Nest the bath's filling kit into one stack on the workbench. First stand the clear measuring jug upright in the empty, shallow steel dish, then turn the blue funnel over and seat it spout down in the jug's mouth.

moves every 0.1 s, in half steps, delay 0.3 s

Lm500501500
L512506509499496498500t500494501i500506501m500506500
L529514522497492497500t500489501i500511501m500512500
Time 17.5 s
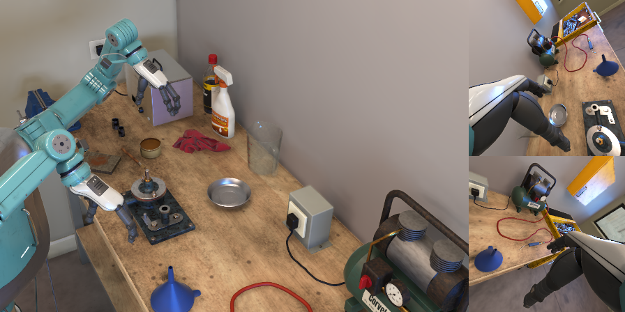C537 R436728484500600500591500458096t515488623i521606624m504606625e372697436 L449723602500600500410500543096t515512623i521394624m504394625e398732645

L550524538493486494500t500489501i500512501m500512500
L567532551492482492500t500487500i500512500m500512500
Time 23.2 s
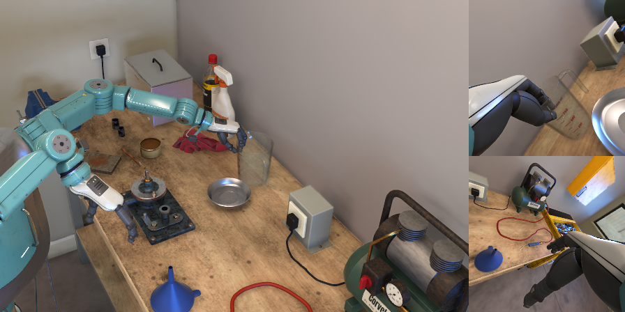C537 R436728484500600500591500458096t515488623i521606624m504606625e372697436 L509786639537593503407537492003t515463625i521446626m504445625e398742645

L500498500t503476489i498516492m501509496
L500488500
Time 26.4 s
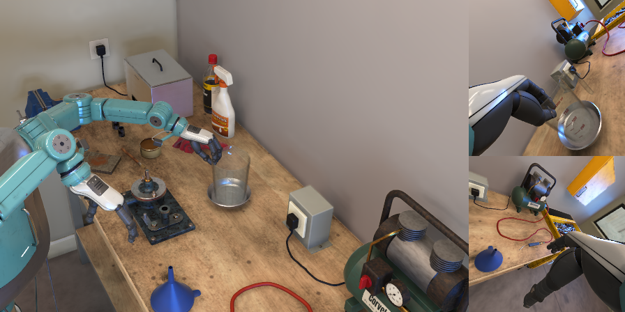C537 R436728484500600500591500458096t515488623i521606624m504606625e372697436 L490782617542590488413544523000t517461624i523448625m506447625e379756648

hold
R505508503507498498500t500505501i500495501m500494500 L500500500t502488496i498508497m499506497
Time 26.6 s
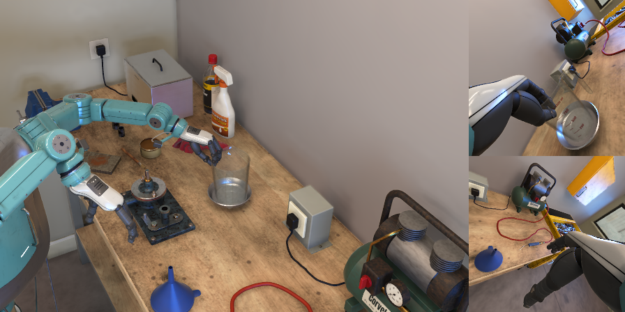C537 R436728484500600500591500458096t515488623i521606624m504606625e372697436 L490783617543590489414544524000t517461624i523448625m506447625e379756648

R514520508516498494500t500511501i500489501m500489500 Lt500499500i500501500m500501500
R522532512525498490500i500488501m500488500 Lt500501500i500499500m500499500
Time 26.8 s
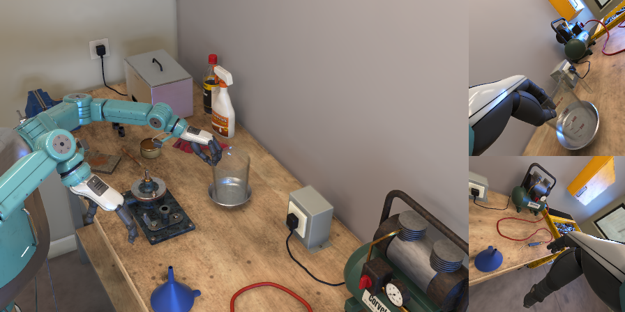C537 R436728484500600500591500458096t515488623i521606624m504606625e372697436 L490783617543590489414544523000t517461624i523448625m506447625e379756648

R527538516532496488500t500512500i500488500m500488500 Lt500501500i500499500m501498500
R527542516534496488500t500512500i500489500m500488500 Lt500501499i500498499m501498499
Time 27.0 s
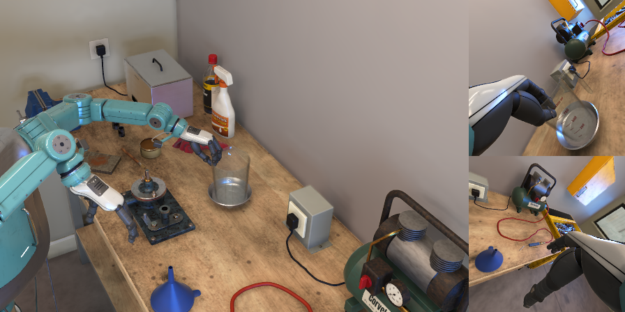C537 R437729484501600502591500458096t515489623i521605625m504605625e372698435 L490783617543590489414544523000t517461624i523448625m506447625e379756648

R529544516534496488500t500513500i500489500m500488500 Lt500502499i500497499m500497499
R528544518537496487500t500513500i500489500m500488500 Lt500509500i501489500m500491500
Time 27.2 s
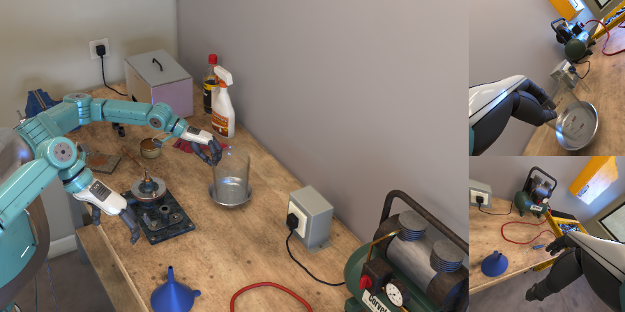C537 R439732486504599510591501459084t515497624i521595626m504597625e373701433 L490783617543590488414545523001t516463624i523447626m506446626e379756648

R528544518537496487500t500504500i500499500m500499500 L500498500t499514500i499485500m499486500
R529544516535496487500t501515499i500492499m500496499 L501488498t499511501m499488501
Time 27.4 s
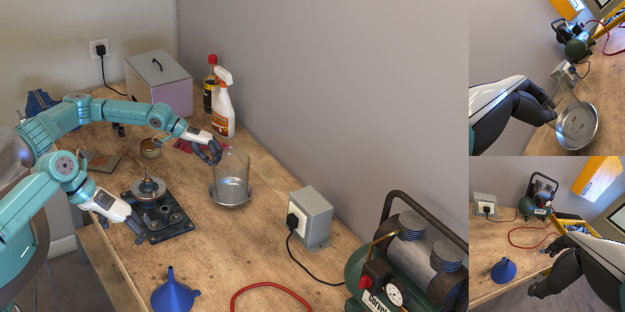C537 R442736488508597523592502460071t515503624i521589626m504590625e373707429 L490783617543589488414545523003t516463624i523446625m506445625e379756648

R529544516535496487500t500502500i500496500m500496500 L501476498t499505500i498494500m498493500
R528544518535496487500t500503500m500495500 L502456501
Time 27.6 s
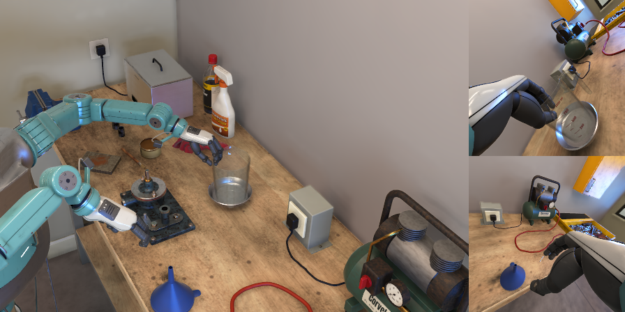C537 R446741490512593535592503462056t515511624i521582626m504583625e373713426 L490783617543589488414545523008t516465623i523443625m506442625e379756648

R528544518535496487500t500501500i500498500m500499500 L502440501499500502500
R528546518534496488500t501515497i500490498m500497499 L504434499491500510500
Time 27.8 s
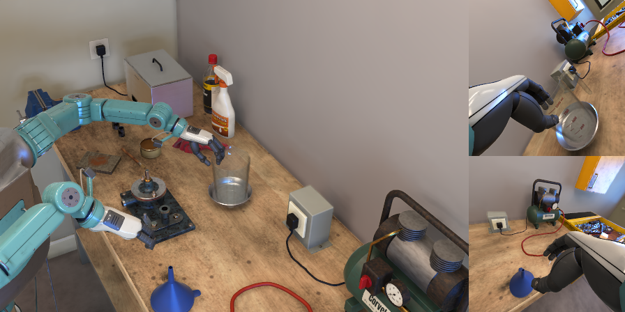C537 R449745493515587547593503464052t515515624i521581625m504582625e374720423 L490782617543589488414545523027t515475624i523433625m506433625e379756648

R529546516534496488500t500499500i500500499m500499500 L504436499483500518500
R528548518535496487500i500502500 L502440494477500525500
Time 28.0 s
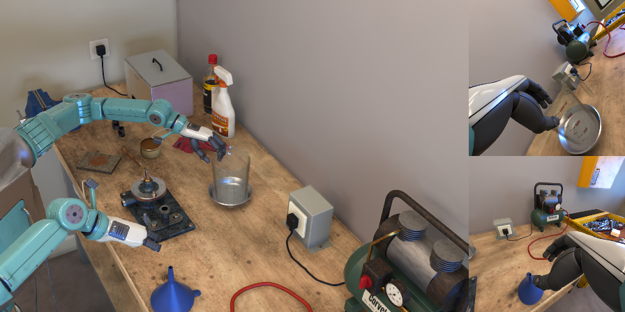C537 R452749495518579558594503466044t515518624i521577625m504578625e373727421 L490778617543589488414545523030t515475624i522431625m504431625e380756648

R528548518537496487500 L497442487474502526500
R526548517537496487500 L492446477474502526500
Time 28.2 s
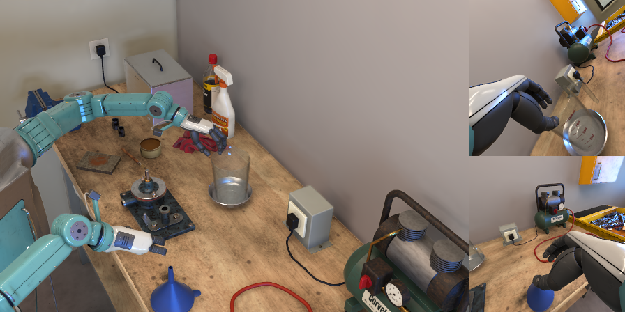C537 R455754497521571568595503468040t516521624i521574625m504578625e373734419 L490771616541590486412543522030t515475624i522431625m504431625e382754648

R526550517535496487500 L489452472474500526500
R524552517535496487500 L485460465474500526500
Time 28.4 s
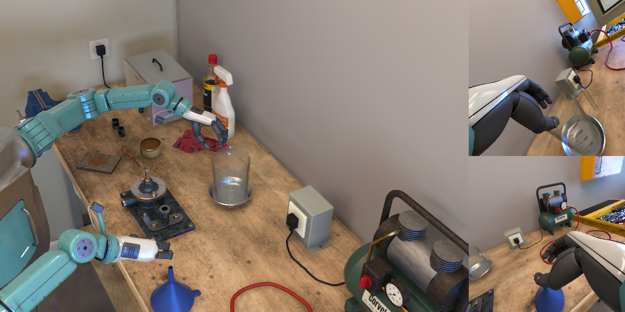C537 R458758499522561576595503470039t516521624i521574624m504576625e373742419 L490765616533592479409537519030t515475624i522431625m504431625e386751648

R522552512534496488500 L482466460474500526500
R512546507528496489500 L480472457476500527500
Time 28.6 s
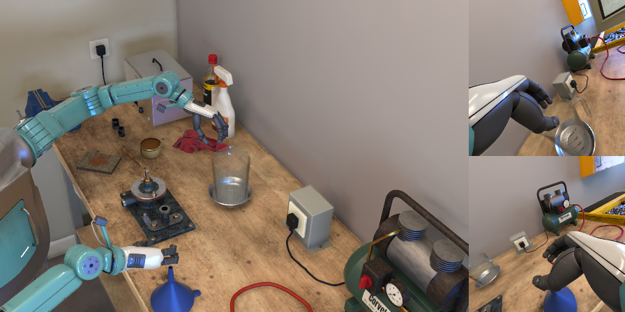C537 R461763502523549584596503472043t515518624i521576625m504577625e372751420 L489759613523592469406529517030t515475624i522431625m504431625e389748647

R504538501521498491500 L480474459477502525500
R500524500514498495500 L484480467480502521500
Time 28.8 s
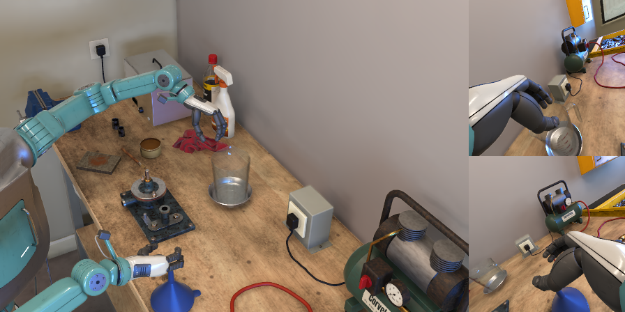C537 R464768504524537590596502474044t515517624i521576625m504577625e371758423 L487754609515591461403522514030t515475624i522431625m504431625e392745647

R500510500507500498500 L488486476486500515500
L493492486492500508500
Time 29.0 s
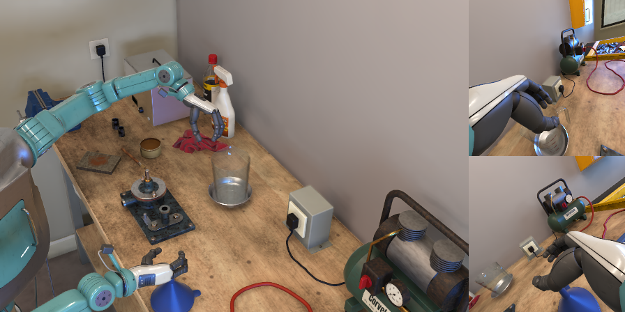C537 R465772505524528593597501475044t515517624i521576625m504577625e371763425 L485752606508589454402515513030t515475624i522431625m504431625e394743646

hold
hold
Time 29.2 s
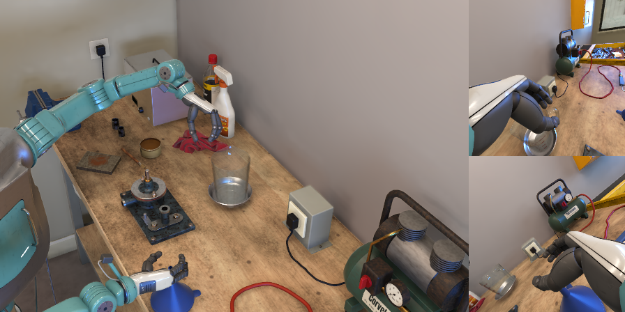C537 R465775505524520595597500476044t515517624i521576625m504577625e370764425 L482748600499584446401506512030t515475624i522431625m504431625e396741646

hold
R500526500t500505500i500496500m500495500
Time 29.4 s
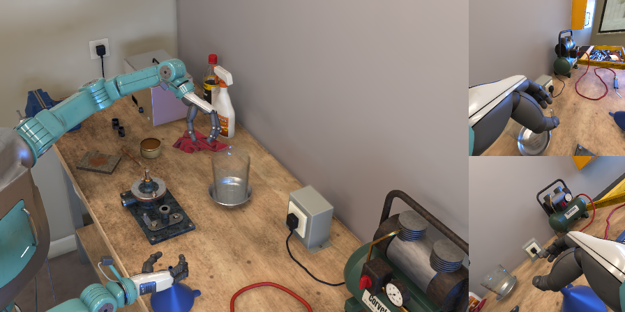C537 R465776505524519595597500476044t515517624i521576625m504577625e370765425 L481747598496582443401503512030t515475624i522431625m504431625e396741645

R501552498
R501566498i500496500m500495500
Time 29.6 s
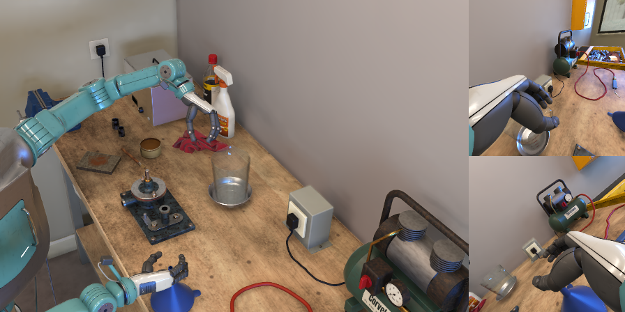C537 R465776505524519595597500476044t515517624i521576625m504577625e370765425 L481747598495582443401503512030t515475624i522431625m504431625e396741645

R500564500t500504500i500496500m500495500
R500552500t500504500i500496500m500495500
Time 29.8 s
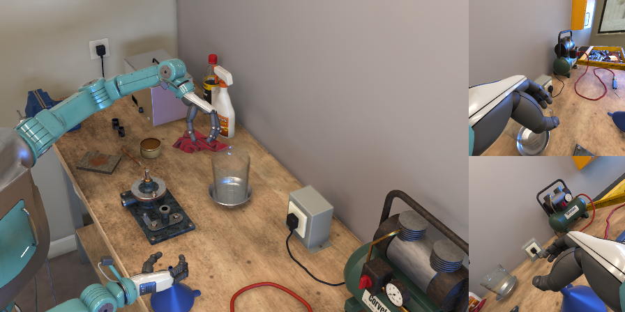C537 R465776505524519595597500476044t515517624i521576625m504577625e370765426 L481747598496582443401503512030t515475624i522431625m504431625e396741645

R500536500i500496500m500495500
R500520500t500504500i500496500m500495500
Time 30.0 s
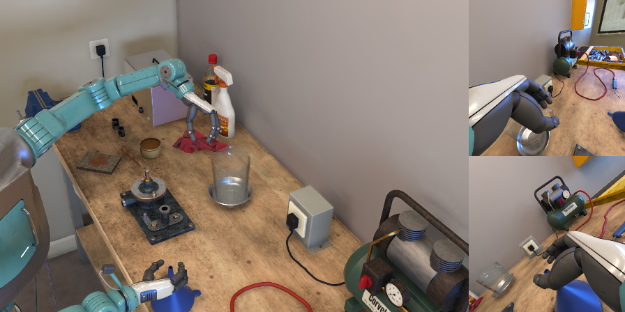C537 R465784505524519595597500476035t515522624i521572625m504572625e370766427 L481747598496582443401503512030t515475624i522431625m504431625e396741645

Rt500504500i500496500m500495500
Rt500504500i500496500m500495500
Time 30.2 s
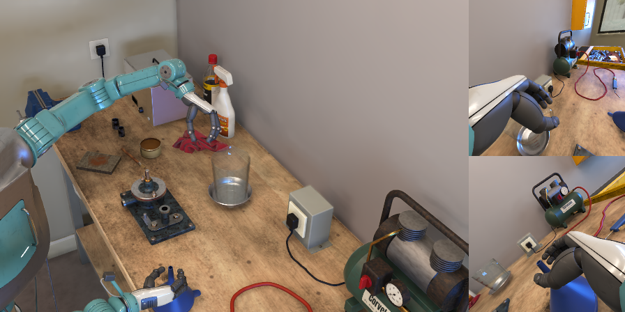C537 R465789505524519595597500476032t515523624i521571625m504570625e371767428 L481747598496582443401503512030t515475624i522431625m504431625e396741645

Rt499504500i500496500m500495500
Rt499504500i500496500m500495500
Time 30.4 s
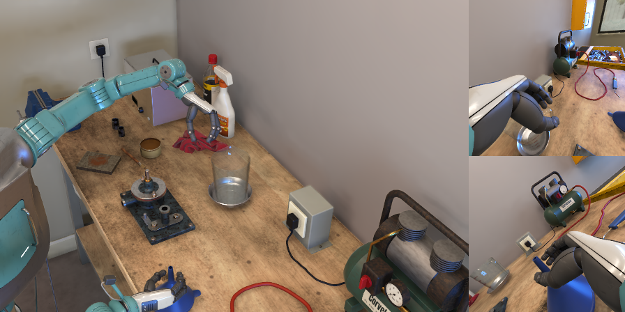C537 R465793505524519595597500476027t516525624i521568625m504566625e371767429 L481747598496582443401503512030t515475624i522431625m504431625e396741645

Rt500504500i500496500m500495500
Rt500499500i500496500m500500499
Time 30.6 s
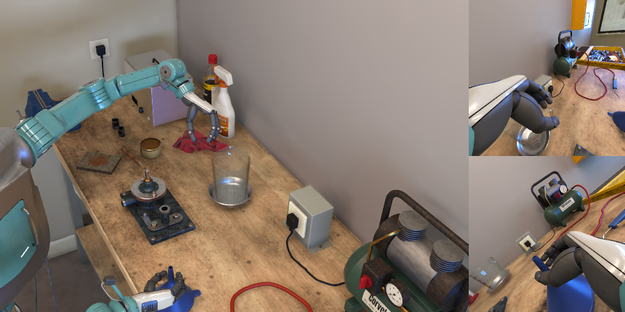C537 R465793505524519595597500476021t516528624i521565625m504563625e371767429 L481747598496582443401503512030t515475624i522431625m504431625e396741645

Ri500496500m500501499
Ri500496500
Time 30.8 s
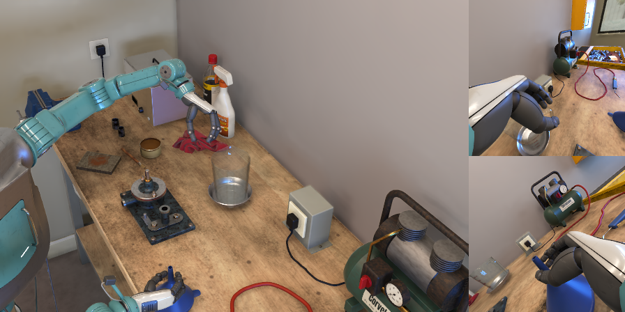C537 R465793505524519595597500476017t515530624i521563625m504561625e371767429 L481747598496582443401503512030t515475624i522431625m504431625e396741645

Rt500502499i500499500
Rt501509498i500498499m500498500
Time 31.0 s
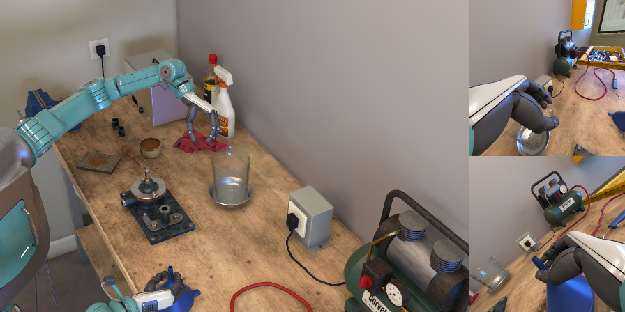C537 R465793505524519595597500476016t515530625i521561625m504560626e371767429 L481747598496582443401503512030t515475624i522431625m504431625e396741645

Rt501516496i500494497m500496499
Rt501519495i499490496m500494498
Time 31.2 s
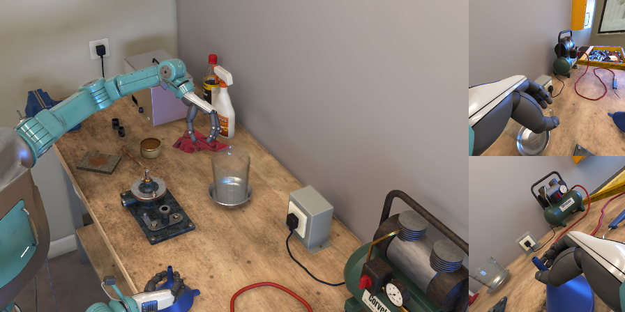C537 R465793505524519595597500476017t515528625i521559625m504561625e371767429 L481747598496582443401503512030t515475624i522431625m504431625e396741645

Rt501516495
R500498500i499489496 L501500498
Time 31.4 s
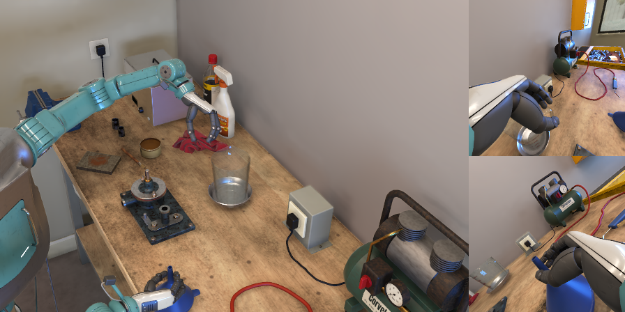C537 R465793505524519595597500476014t515530624i521559625m504561625e371767429 L481747598496582443401503512030t515475624i522431625m504431625e396741645

R500484500 L496496491495500505500
R500472500503498503500 L491490479489500511500
R501466502514496510500m500494497 L484482469482500520500
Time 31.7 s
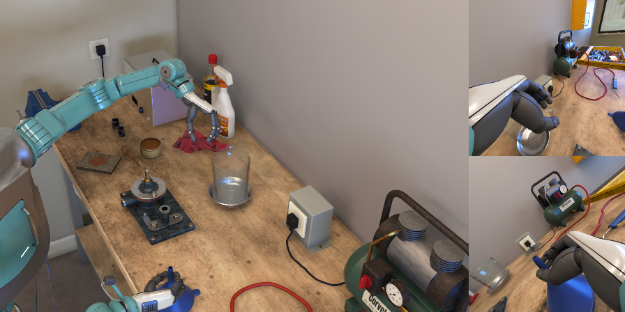C537 R465793505524519595597500476012t515532624i521559625m504560625e371767429 L481747598496582443401503512030t515475624i522431625m504431625e396741645

R504468501522492518500 L481476462477500523500
R504472501527490524500 L480476457475500524500
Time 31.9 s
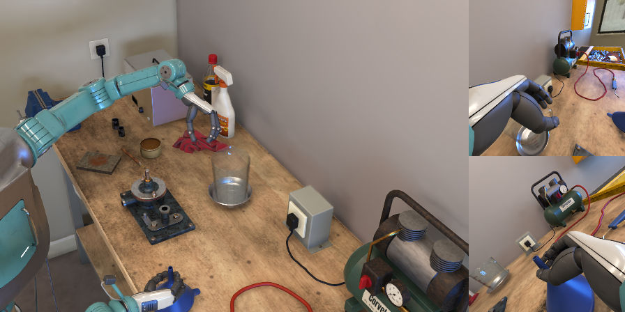C537 R465792505524520595597500476012t515533624i521559625m504560625e371767428 L481747598495581442401502512030t515475624i522431625m504431625e397741645

R504472501526490526500 L478476457474502526500
R503474503526490526500 L478476457474502526500
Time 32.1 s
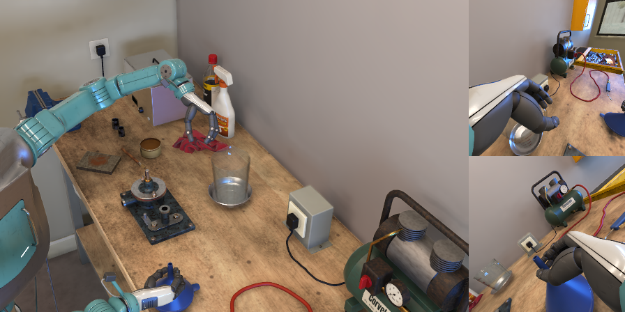C537 R465788505522516596597504477012t515532624i521559625m504560625e372763427 L479745594489577437401496512030t515475624i522431625m504431625e397740645

R503472505529490524500 L478476457474500526500
R502474507529490524500 L478478457474500526500
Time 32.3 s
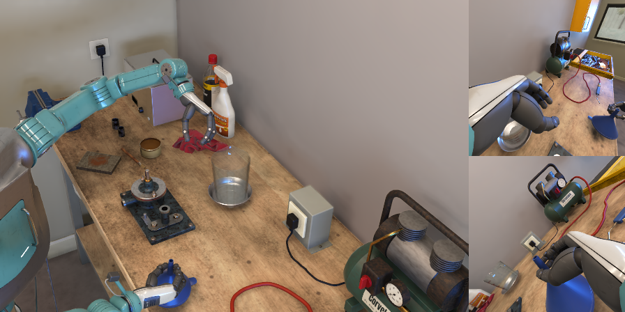C537 R465785505517508598597514481012t515532624i521559625m504560624e376753428 L477742590483570430401489513030t515475624i522431625m504431625e398739645

R504474509526490526500 L479478455475502524500
R503474511526492526500e512490516 L479478455475502524500
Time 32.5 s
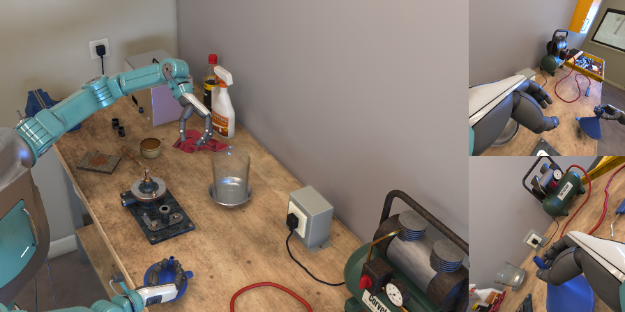C537 R466782505513500599596524487012t515532624i521559625m503560624e379747430 L474739585476561424403481515030t515475624i522431625m504431625e399737644

R503476513529492524500e507504512 L477478454474500526500
R503478513529490524500e507508514 L477478454474500526500
